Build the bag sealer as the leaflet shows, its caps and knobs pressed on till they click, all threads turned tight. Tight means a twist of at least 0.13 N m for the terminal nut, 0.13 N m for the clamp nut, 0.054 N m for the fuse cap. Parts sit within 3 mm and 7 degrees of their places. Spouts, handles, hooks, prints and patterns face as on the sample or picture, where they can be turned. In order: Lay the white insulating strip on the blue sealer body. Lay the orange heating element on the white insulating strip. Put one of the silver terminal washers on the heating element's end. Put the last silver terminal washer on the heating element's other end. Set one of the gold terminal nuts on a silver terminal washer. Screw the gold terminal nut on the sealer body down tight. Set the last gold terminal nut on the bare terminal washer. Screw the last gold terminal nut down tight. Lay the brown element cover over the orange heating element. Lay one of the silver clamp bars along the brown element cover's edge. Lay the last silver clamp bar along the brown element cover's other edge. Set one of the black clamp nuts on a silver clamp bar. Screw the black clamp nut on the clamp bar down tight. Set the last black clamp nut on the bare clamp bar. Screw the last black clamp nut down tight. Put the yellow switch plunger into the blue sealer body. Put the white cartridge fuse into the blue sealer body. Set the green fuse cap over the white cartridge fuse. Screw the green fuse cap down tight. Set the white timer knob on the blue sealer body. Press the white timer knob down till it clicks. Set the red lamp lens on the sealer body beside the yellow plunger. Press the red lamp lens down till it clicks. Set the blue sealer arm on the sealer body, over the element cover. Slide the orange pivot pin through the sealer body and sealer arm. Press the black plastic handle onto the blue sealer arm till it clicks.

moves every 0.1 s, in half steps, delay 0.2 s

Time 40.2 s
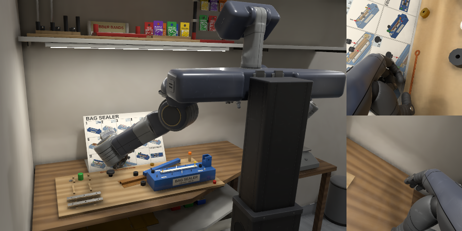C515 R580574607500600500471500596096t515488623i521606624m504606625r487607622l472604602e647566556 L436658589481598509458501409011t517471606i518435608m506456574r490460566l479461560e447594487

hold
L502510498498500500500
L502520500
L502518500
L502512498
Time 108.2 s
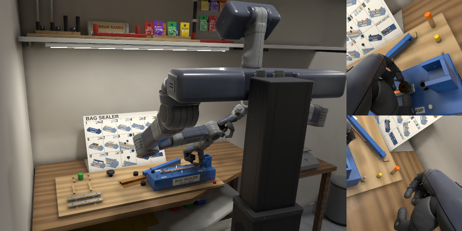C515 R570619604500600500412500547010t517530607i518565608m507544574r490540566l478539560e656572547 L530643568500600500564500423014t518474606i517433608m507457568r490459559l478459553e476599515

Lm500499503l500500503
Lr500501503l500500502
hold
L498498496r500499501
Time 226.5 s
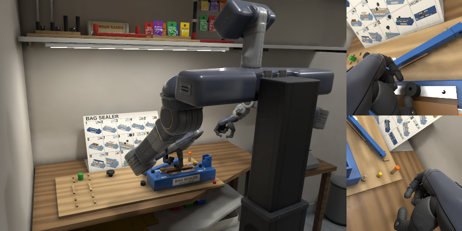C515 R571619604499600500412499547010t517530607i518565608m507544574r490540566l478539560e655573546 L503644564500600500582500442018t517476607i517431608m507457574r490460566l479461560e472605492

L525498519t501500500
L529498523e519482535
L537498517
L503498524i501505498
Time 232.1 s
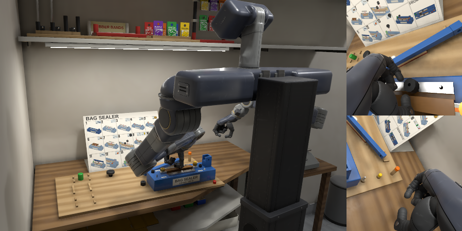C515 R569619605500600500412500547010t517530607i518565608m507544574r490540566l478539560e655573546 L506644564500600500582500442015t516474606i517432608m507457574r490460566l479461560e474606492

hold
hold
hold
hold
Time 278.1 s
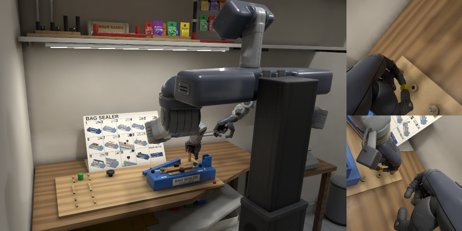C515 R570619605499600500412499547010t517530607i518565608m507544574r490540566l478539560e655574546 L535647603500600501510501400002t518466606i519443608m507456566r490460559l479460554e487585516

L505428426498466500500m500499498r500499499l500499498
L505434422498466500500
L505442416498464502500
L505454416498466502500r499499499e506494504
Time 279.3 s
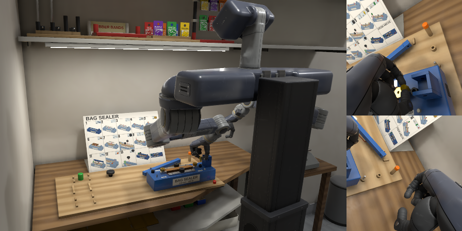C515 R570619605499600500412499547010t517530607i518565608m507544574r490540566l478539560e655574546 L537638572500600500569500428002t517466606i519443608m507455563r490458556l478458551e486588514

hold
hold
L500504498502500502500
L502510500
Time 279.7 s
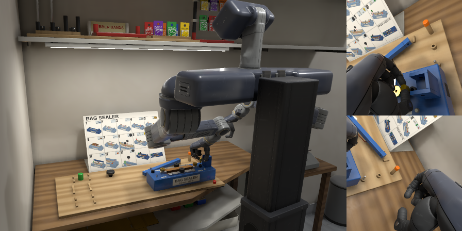C515 R570619604499600500412499547010t517530607i518565608m507544574r490540566l478539560e655574546 L537639572500600500570500429002t517466606i519443608m507455563r490458556l478458551e487589514

hold
hold
hold
L498500498502500500500
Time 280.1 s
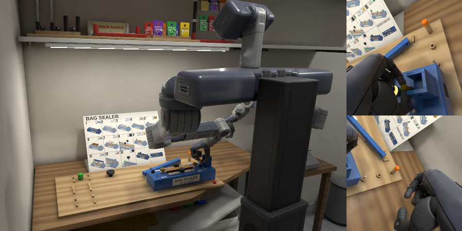C515 R570619605499600500412499547010t517530607i518565608m507544574r490540566l478539560e655574546 L537641572499600501571501429002t517466606i519443608m507455563r490458556l478458551e488589514

L496502498504500500500
L498506496
L500508496
L500506498
hold
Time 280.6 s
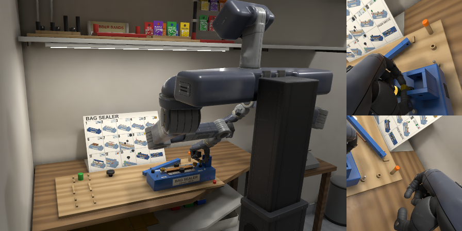C515 R570619605499600500412499547010t517530607i518565608m507544574r490540566l478539560e655574546 L537641572499600502571502429002t517466606i519443608m507455563r490458556l478458551e487590514

hold
hold
L498502496
L498506496
L498508498
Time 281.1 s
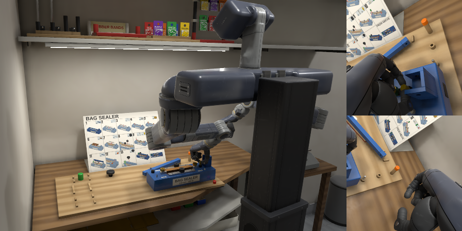C515 R570619605499600500412499547010t517530607i518565608m507544574r490540566l478539560e655574546 L537642572499600502570502429002t517466606i519443608m507455563r490458556l478458551e488590513

L500506498
hold
hold
hold
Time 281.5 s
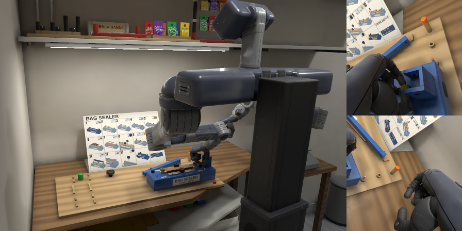C515 R570619605499600500412499547010t517530607i518565608m507544574r490540566l478539560e655574546 L537644572499600502571502429002t517466606i519443608m507455563r490458556l478458551e488591513

Lt501497499i501504498
Lt501500500i500501500
Lt500502500i500498500
Lt500503500i500497500
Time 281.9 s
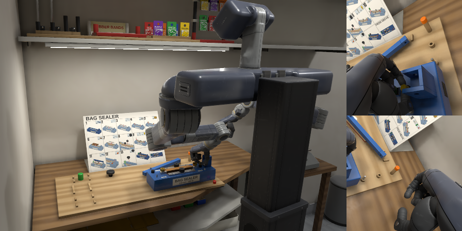C515 R570619605499600500412499547010t517530607i518565608m507544574r490540566l478539560e655574546 L537644572499600502571502429002t517466606i519443608m507455563r490458556l478458551e488591513

Lt499505501i499496500
Lt499504500i499494500m500501503r500501502l500501501
Lt500501500m500501507r501503503l501503503
Lm500502507r500501506l501502505
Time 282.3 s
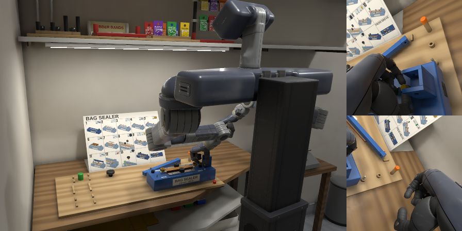C515 R570619605499600500412499547010t517530607i518565608m507544574r490540566l478539560e655574546 L537644572499600502570502429007t518469607i518440608m507455563r490458556l478458551e488591513

Lm500501507
Lm500500505r500501503l500500502
Lr500500502l500500503
Lr500500502
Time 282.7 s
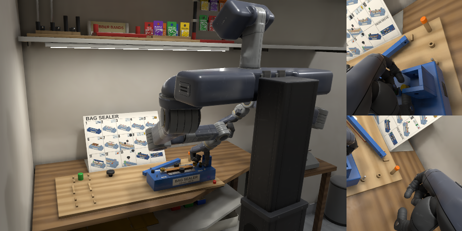C515 R570619605499600500412499547010t517530607i518565608m507544574r490540566l478539560e655574546 L537644572499600502570502429009t517470607i518435608m507457570r490460562l479461555e488591513

Lr500500502l500500503
Lr500500502
Lm499500501r500500502
R490506494500496500500 L492490498500502500500
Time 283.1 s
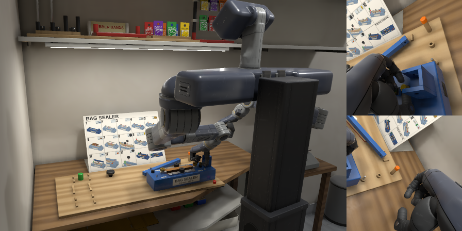C515 R570619605499600500412499547010t517530607i518565608m507544574r490540566l478539560e655574546 L537644572499600502570502429010t518470607i518435608m507457573r490460564l478461558e488591513

R472518487500488500500 L478476497500508500500
R453534480500478500500 L456470494500514500500e446488488
R439546478500470500500 L428470493500522500500e419486473
R433554475500466500500 L410470495500528500500e404486456
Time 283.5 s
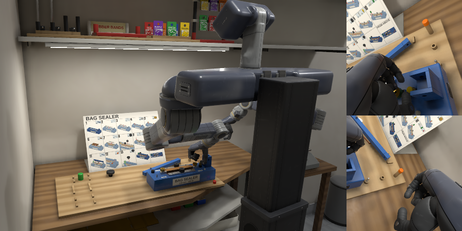C515 R566622603499600500409499541010t517530607i518565608m507544574r490540566l478539560e654575547 L534641572499600502567502426010t518470607i518435608m506457574r490460566l478461559e485590513

R431558473502466498500 L406472494500530498500e404484446
R435560474502468500500 L406474492500530500500e408482441
R443560476500468500500 L406474492498530500500e416480435
R453556480500472500500 L406474494498530500500e425478429
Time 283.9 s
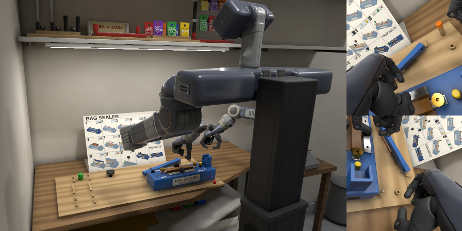C515 R551635598500600500401500517010t517530607i518565608m507544574r490540566l478539560e644581554 L514635571500600502550502414010t518470607i518435608m506457574r490460566l478461559e465587504

R465550485502476500500 L404474494500530500500e433476427
R476540489502482500500 L404476492500530500500e441474428
R486528493500488500500 L404474494500530500500e451470432
R496518496500492500500 L406474494500530500500e458468436
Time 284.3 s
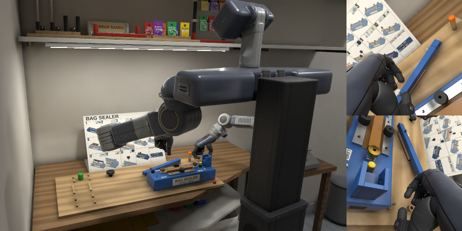C515 R542648594500600500400500496010t517530607i518565608m507544574r490540566l478539560e634587559 L493629570500600501529501404010t518470607i518435608m506457574r490460566l478461559e448582488

L404478494500530500500
R500500498 L404478494500530500500
L404478492500530502500
L410480493500530502500
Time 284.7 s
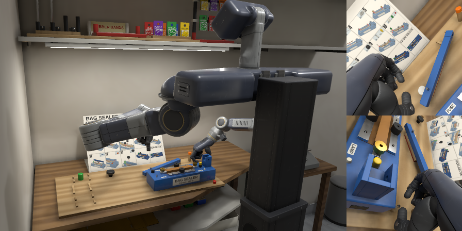C515 R540651594500600500400500491010t517530607i518565608m507544574r490540566l478539560e631589559 L472624569501600501506501400010t518470607i518435608m506457574r490460566l478461559e438576473

L416482495498528500500
L428484495500524500500
L440488496500520502500e498494500
R502498498 L454494496500516502500e500494506
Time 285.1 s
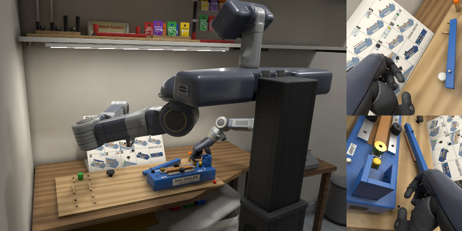C515 R540651594500600500400500491010t517530607i518565608m507544574r490540566l478539560e631589559 L452620568501600500485500401010t518470607i518435608m506457574r490460566l478461559e435572466

L470496497500512500500e502498506
L484500495
L494500498
hold
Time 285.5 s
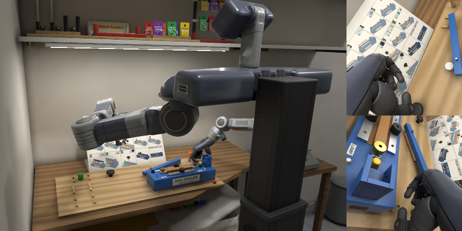C515 R540651594500600500400500491010t517530607i518565608m507544574r490540566l479539560e631589559 L442619568501600500474500403010t518470607i518435608m506457574r490460566l478461559e435572466

hold
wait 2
R502514500
R502528502
R502530500
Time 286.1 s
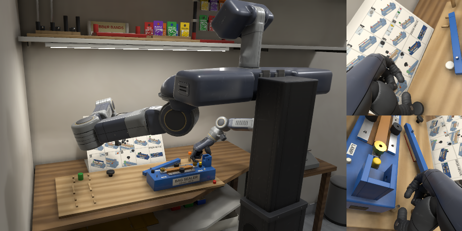C515 R540651594500600500400500491010t517530607i518565608m507544574r490540566l478539560e631589559 L442619568500600500474500403010t518470607i518435608m506457574r490460566l478461559e435572466

R502524498
R502512498
hold
hold
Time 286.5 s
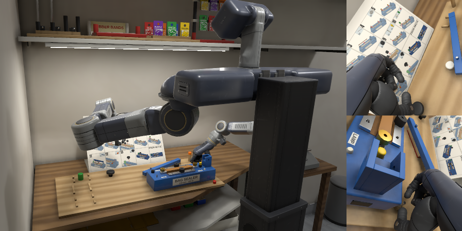C515 R541657595500600500400500491010t517530607i518565608m507544574r490540566l478539560e630592558 L442619568500600500474500403010t518470607i518435608m506457574r490460566l478461559e435572466

Rt500505500i500495500
hold
hold
Ri500495500
Rt500501500i500495500
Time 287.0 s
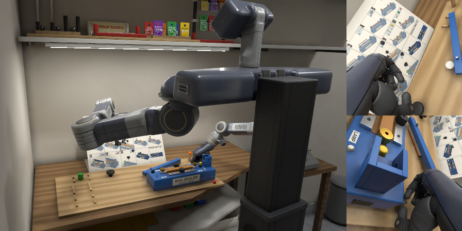C515 R541657594500600500400500491005t517533607i518561608m507544574r490540566l479539560e630592558 L442619568500600500474500403010t518470607i518435608m506457574r490460566l478461559e435572466

Rt500501500i500495500
Rt500502500i501495500
Rt500503500i501495500
Rt500499500i500499500
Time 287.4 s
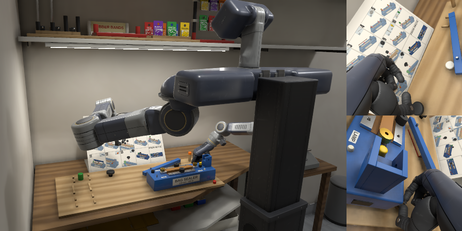C515 R541657594500600500400500491000t517535607i519556608m507544574r490540566l479539560e630592558 L442619568500600500474500403010t518470607i518435608m506457574r490460566l478461559e435572466

Rt500501498i500498498l500501499
Rt501504497i501496497m500500497r500500497l501500497
Ri501496497l501501497
Rt501505498i501496498m500500497r500500497
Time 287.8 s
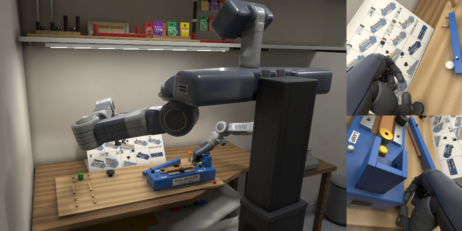C515 R541657594500600500400500491000t517535607i519554608m507544574r490540566l478539560e630592558 L442619568500600500474500403010t518470607i518435608m506457574r490460566l478461559e435572466

R500496498m500500497r500500497l501501497
R500482498500502502500m500500497
R502460498500506502500m500500497r500500497l500500498e510482508
R492442492500516500500m500500497r500500497l500500498e516470513
